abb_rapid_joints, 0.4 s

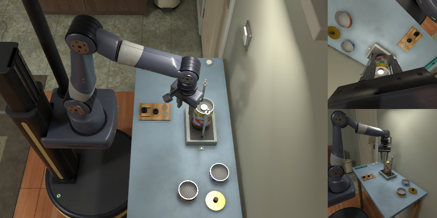R joints 9 19 83 0 78 -63, 468 -63 240, 1 1 -100, -80 59 -1, 40. Torso joints 428. Base. Camera 390 -737 1284, 0 54 -84, 100 2 1
MoveAbsJ [9.0,18.5,82.7,0.4,78.3,-62.6], vmax, fine, tool0;
g_MoveTo 39.9;
Set_torso [427.8];
Set_base [0.0,0.0,0.0];

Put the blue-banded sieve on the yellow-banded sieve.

MoveAbsJ [16.8,26.6,78.4,0.3,74.8,-70.3], vmax, fine, tool0;
